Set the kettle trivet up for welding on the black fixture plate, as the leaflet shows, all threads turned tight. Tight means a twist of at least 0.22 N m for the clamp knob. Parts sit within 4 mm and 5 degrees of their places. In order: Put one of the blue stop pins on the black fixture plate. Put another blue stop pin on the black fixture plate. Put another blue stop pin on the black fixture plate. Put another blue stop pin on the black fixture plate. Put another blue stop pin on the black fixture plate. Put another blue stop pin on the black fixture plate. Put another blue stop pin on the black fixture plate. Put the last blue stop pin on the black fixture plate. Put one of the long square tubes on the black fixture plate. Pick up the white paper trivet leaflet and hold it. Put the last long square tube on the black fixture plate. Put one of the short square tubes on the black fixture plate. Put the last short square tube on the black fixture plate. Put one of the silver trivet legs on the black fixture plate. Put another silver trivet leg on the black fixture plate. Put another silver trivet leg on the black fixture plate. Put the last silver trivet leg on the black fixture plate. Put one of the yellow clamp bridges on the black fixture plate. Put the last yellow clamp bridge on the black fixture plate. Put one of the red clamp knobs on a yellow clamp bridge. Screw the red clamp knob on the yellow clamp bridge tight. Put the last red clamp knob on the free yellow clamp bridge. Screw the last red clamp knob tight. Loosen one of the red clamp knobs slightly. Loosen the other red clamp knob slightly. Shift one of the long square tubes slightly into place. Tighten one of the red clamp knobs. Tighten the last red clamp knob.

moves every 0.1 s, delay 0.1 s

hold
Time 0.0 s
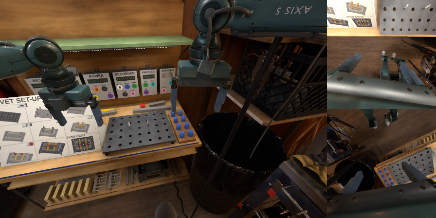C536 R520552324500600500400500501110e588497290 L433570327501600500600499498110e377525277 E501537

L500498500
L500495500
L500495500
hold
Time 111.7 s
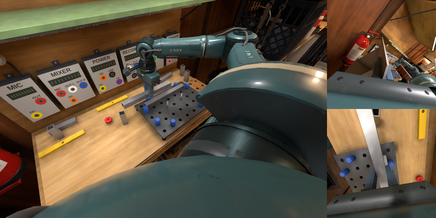C548 R483602368496600499436498577025e559540351 L360534178495500600587451505003e434509123 E451548

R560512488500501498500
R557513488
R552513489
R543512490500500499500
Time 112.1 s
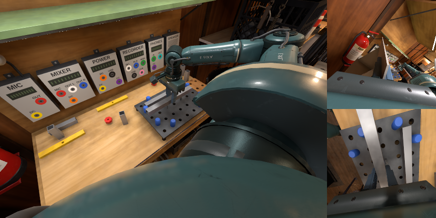C548 R512608362498600500437499578025e584535335 L360533178495500600587451504003e434509123 E451548

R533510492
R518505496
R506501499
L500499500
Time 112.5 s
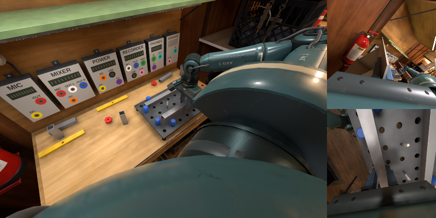C548 R524612360499600500437499578025e590533330 L360533178495500600587451504003e434509123 E451548

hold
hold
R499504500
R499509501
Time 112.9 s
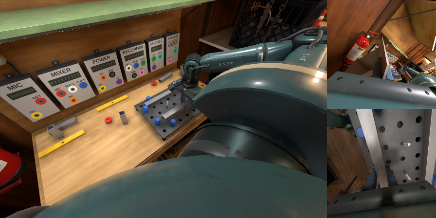C548 R524613360499600500437500578025e589533330 L360533178495500600587451504003e434509123 E451548

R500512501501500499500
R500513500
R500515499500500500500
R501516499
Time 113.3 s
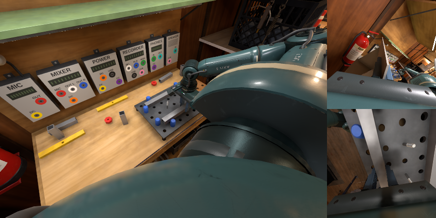C548 R524620360500600500437500578025e587534333 L360533178495500600587451504003e434509123 E451548

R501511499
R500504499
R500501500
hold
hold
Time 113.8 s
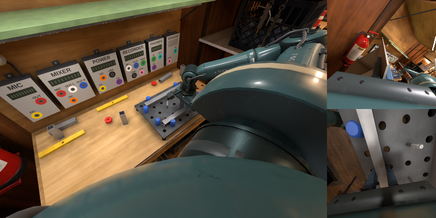C548 R524623360500600500437500578025e587534334 L360534178495500600587451504003e434509123 E451548

R500499500
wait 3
R500500500500500500513
hold
hold
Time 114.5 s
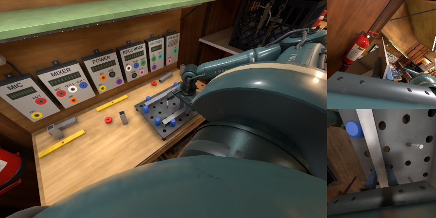C548 R524623360500600500437500578030e587534333 L360533178495500600587451504003e434509123 E451548

hold
R500499500
R500496500
R496490497
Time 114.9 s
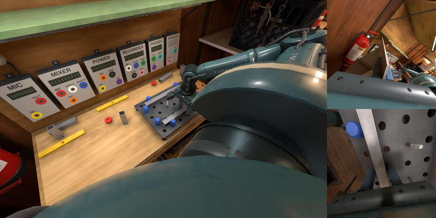C548 R524622360500600500437500578038e587534333 L360533178495500600587451504003e434509123 E451548

R487482491498501501500
R475478486496502502500
R462479484496502503500
R453483484496503503540 L500499500
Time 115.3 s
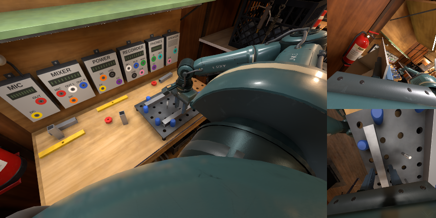C548 R513614354497600496439501579038e584535336 L360533178495500600587451504003e434509123 E451548

R445488485496504504540
R440494488497504506540
R438498490497505507540
R437501491497506507540
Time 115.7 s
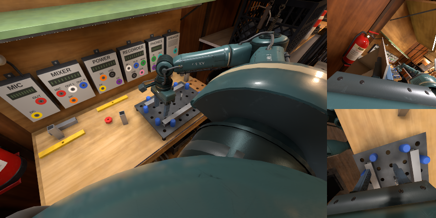C548 R488610348489599491444501583071e568541347 L360533178495500600587451504003e434509123 E451548

R436505494498506506533e452512519
R437508496498506506500e450511515
R437509498498507506500e451511511
R438512499498508506500
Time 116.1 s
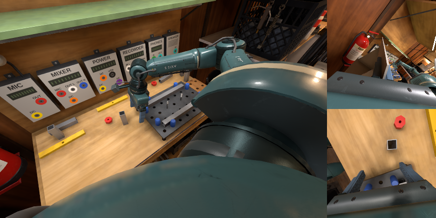C548 R459613346480597489453500588104e545547354 L360533178495500600587451504003e434509123 E451548

R440512500498508506500
R444513501498507506500
R449513502499507505500
R454512503499506504500
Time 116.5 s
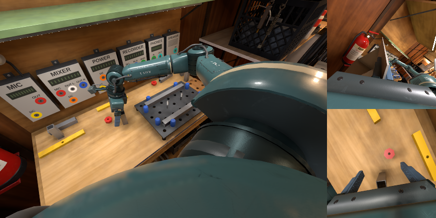C548 R434618346471595489463500593104e525553353 L360533178495500600587451504003e434509123 E451548

R463510503499505503500
R475507502500504502500
R489504502
hold
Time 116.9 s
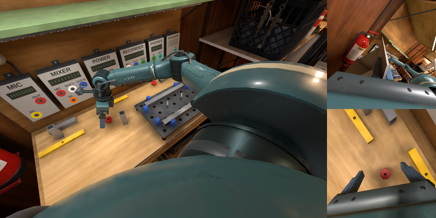C548 R422621346468594489468500595104e515555351 L360533178495500600587451504003e434509123 E451548

R501500501500500501500
hold
hold
B500499503
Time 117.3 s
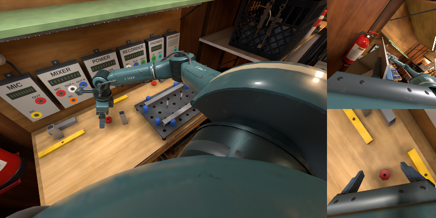C548 R422621346467594489468500595104e515556351 L360533178495500600587451504003e434509123 E451548

B498494513
B495487529
B493479545
B492474557
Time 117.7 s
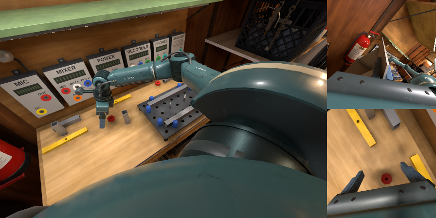C548 R423621346467594489468500595104e517556350 L360533178495500600587451504003e431509124 E451548

B491471563
B491470565
B492471561
B493476553
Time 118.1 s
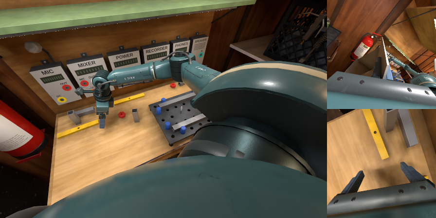C548 R422621346467594489468500595104e515556351 L360533177495500600587451505003e434509123 E451548

B494482540
B497489525
hold
hold
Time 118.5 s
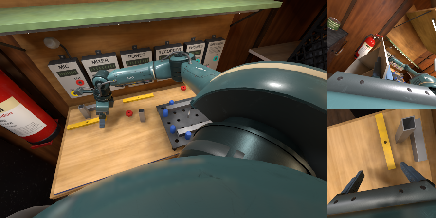C548 R422621346467594489468500595104e515556351 L360533177495500600587451505003e433509123 E451548

hold
hold
hold
hold
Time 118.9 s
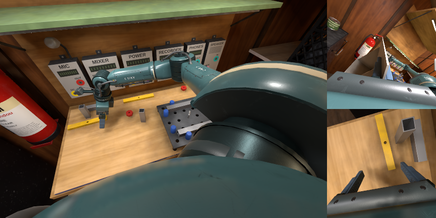C548 R422621346467594489468500595104e515556351 L360533178495500600587451504003e434509123 E451548

hold
R489500506499500502500
R477499513498500505500
R469499518498500507500
R466500519498501507500
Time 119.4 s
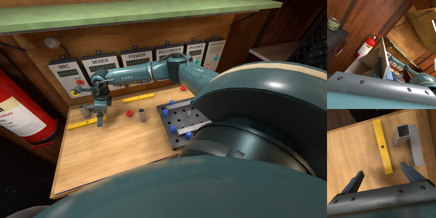C548 R416621350463592487468500595104e509557349 L360533178495500600587451504003e434509123 E451548

R469500518498501506500
R474499515498500506500
R485499509
R495500503
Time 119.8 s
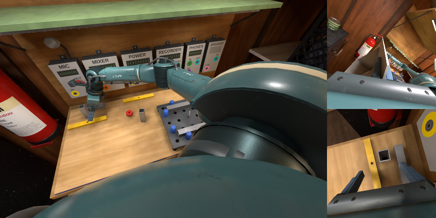C548 R403621357455588484468501595104e499559344 L360533178495500600587451504003e434509123 E451548

hold
hold
hold
R502502500
R503505500
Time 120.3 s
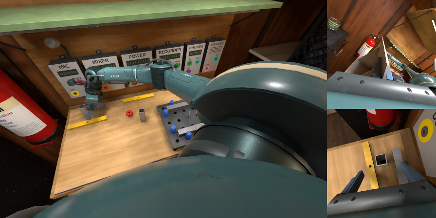C548 R403621358454588485469500595104e499559344 L360533178495500600587451504003e434509123 E451548

R501506500
R498506500
R496506498
R496507499
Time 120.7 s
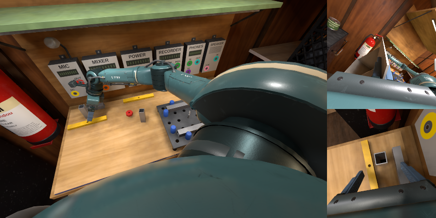C548 R403623357455588485469500595104e499560344 L360533178495500600587451504003e434509123 E451548

R497506499
R498504499
R500504499500500500500
R502504499
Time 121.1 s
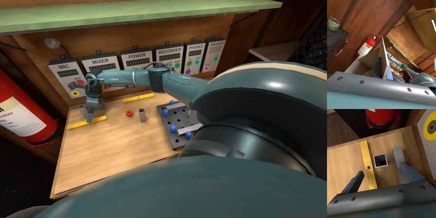C548 R401625357454588485469499595104e497561343 L360533178495500600587451504003e434509123 E451548

R507504499
R512503499
R515503499
R516503499
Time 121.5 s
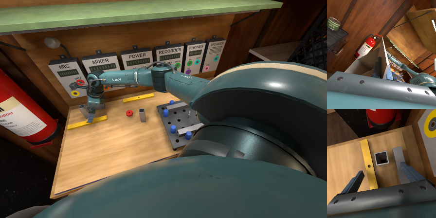C548 R404625357453587486468499595104e502561345 L360533178495500600587451504003e434509123 E451548

R516503499
R516503499
R516503499
R516503498
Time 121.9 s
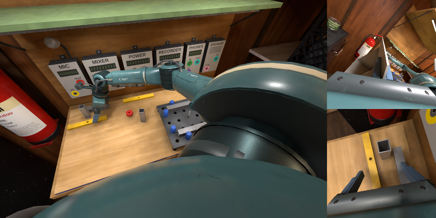C548 R410625357453587486468499595104e509561348 L360533178495500600587451504003e434509123 E451548

R516503498
R516503499
R516503499
R516503499
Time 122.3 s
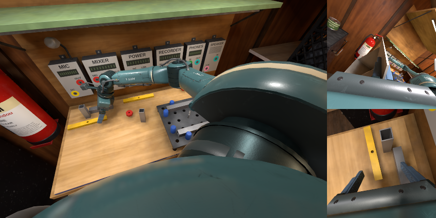C548 R416625356453587486468499595104e515561350 L360533178495500600587451504003e434509123 E451548

R516503499
R516503499
R516503499
R516503499
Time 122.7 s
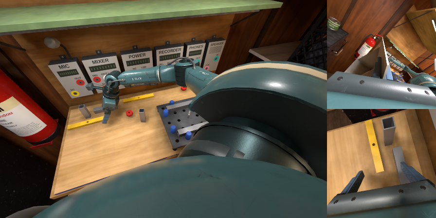C548 R422625356453587486468499595104e520561351 L360533178495500600587451504003e434509123 E451548

R516503499
R516503499
R516503498
R515503498
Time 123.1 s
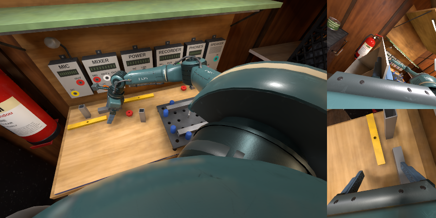C548 R427625356453587486468499595104e526560352 L360533178495500600587451504003e434509123 E451548

R510503499
R505503500
R505499501
R507495501
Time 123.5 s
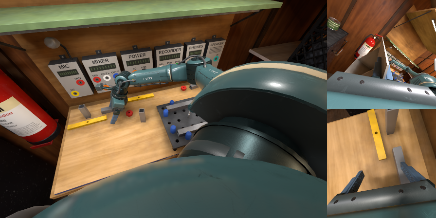C548 R431625355453587486468499595104e530560352 L360533178495500600587451504003e434509123 E451548

R507491502
R505489502
R503493501
hold
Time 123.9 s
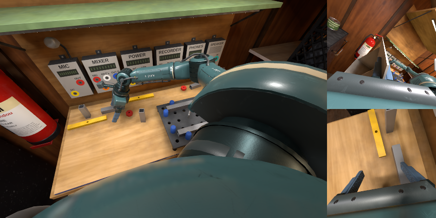C548 R434622356454588485469500595104e532558353 L360533178495500600587451504003e434509123 E451548

hold
R500500500
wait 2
R496500508503500492460
R493501516506500484460
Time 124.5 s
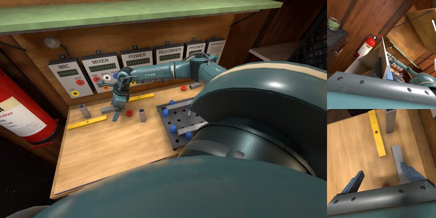C548 R434621356454588485469500595104e533558353 L360533178495500600587451504003e434509123 E451548

R490502521507500479460 L499500500
R490503523508500476460
R491504521508499478460
R493505518506499482462
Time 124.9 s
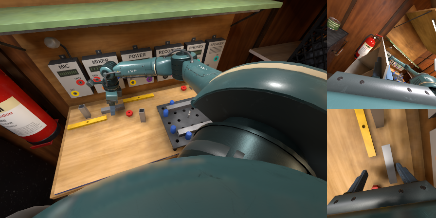C548 R430622366486599496468500595072e507553349 L360533178495500600587451504003e434509123 E451548

R496503511504500489500
hold
hold
R501501500500500500500
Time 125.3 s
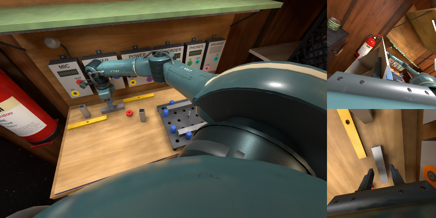C548 R428623369500600500468500595040e499553346 L360533178495500600587451504003e434509123 E451548

hold
hold
hold
R500501499
R500503499500501500500
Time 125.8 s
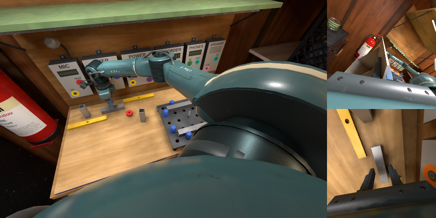C548 R428623369500600500468500595038e498553346 L360533178495500600587451504003e434509123 E451548

R500507499
R500510499
R500513500
R500514501
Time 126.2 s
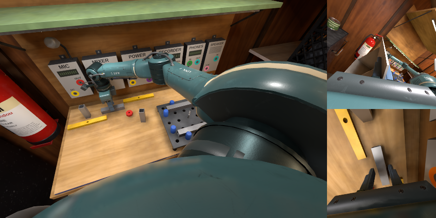C548 R428626369500600500469500595038e498554345 L360533178495500600587451504003e434509123 E451548

R500511501
R500505500500500500462
hold
R500500500
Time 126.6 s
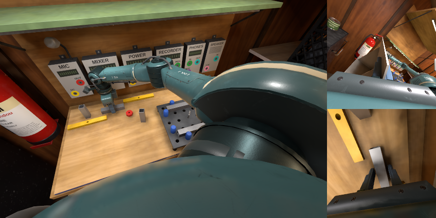C548 R428631369500600500469500595033e497556344 L360533178495500600587451504003e434509123 E451548

hold
R500499500
R500493500
R502485499500499500500
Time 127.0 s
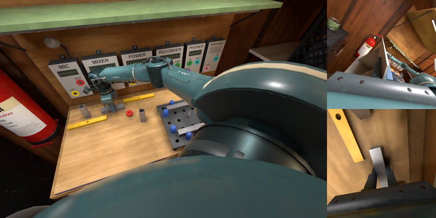C548 R428631369500600500469500595024e497556344 L360533178495500600587451504003e434509123 E451548

R511478496500494501500
R524474493500487500500
R536472490499481500500
R543472487499477500500
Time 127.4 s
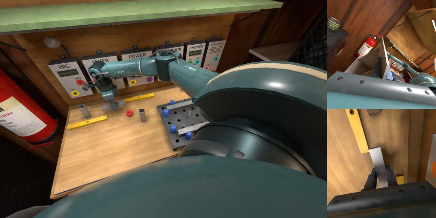C548 R433622367500600500459499591024e505552349 L360533178495500600587451504003e434509123 E451548

R549473485499474500500
R554476483499471499500e556482509
R557480482499468499500
R559484481499467500500
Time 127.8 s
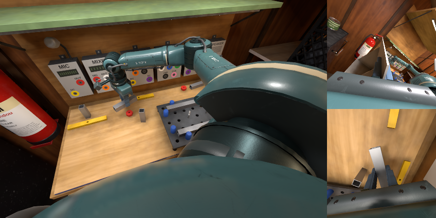C548 R457610360500600500424500565024e535543355 L360533178495500600587451504003e434509123 E451548

R560489481500467500500
R560495482500467499500
R559501482500467499500
R557505482500469499500
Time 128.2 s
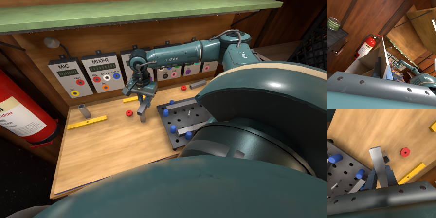C548 R483606352499600501402499520024e561540350 L360533178495500600587451504003e434509123 E451548

R552508483500472500500
R546509485499475500500
R538509488499480499500
R529508491500485499500
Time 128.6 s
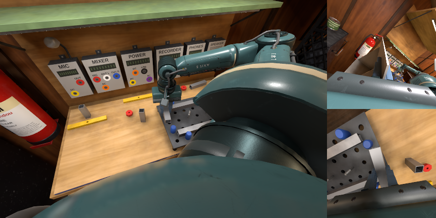C548 R503609346499600500402499483024e577538341 L360533178495500600587451504003e434509123 E451548

R516505495500491500500
hold
R501500500
hold
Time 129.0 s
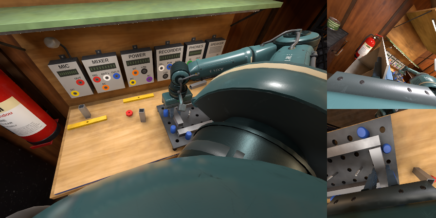C548 R511612344499600500405500468024e583536336 L360533178495500600587451504003e434509123 E451548

hold
hold
hold
R500503501504500501500
R500507502507500502500
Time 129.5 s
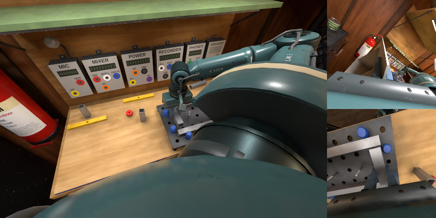C548 R511612344499600501405500468024e584536336 L360533178495500600587451504003e434509123 E451548

R501508502505500502500
R501507501
R501505499
R500503498
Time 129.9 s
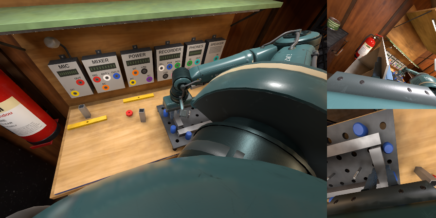C548 R511616344497600507405500468024e584536336 L360533178495500600587451504003e434509123 E451548

R500504498
R500507499499500499500
R500509500497500498500
R500510501495500499500
